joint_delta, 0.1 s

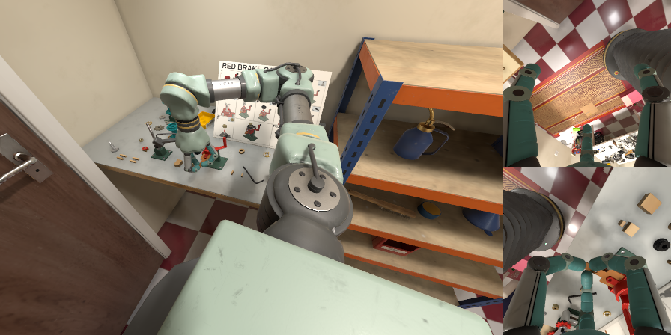R joints 98 80 -95 121 -121 110 -90, 364 -412 68, 0 5 -100, 11 -99 -5, 9, tips 0 -11 132, 10 6 133, -12 7 132. L joints -10 118 28 122 -92 107 -83, 326 355 243, 0 0 -100, 0 -100 0, 142, tips 0 82 147, 71 -41 147, -71 -41 147. Torso joints 316. Base. Head -68 46. Camera 53 -90 502, 26 -64 -73, -93 -37 0

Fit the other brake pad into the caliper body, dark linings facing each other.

R501499498499494505497491t500501500i494499497m506499496 E500500
